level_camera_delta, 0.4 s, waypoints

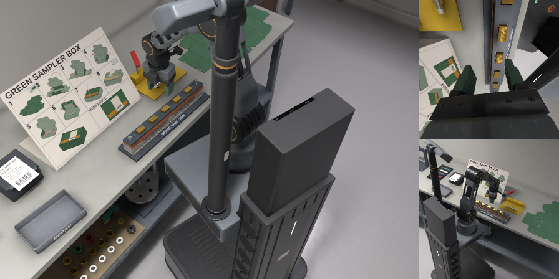R -145 1021 1063, 0 100 0, 90 0 -44, 58. Base. Camera 1168, 2 77 63, 100 -2 0

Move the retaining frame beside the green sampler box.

R510516467500524500500 B500500501
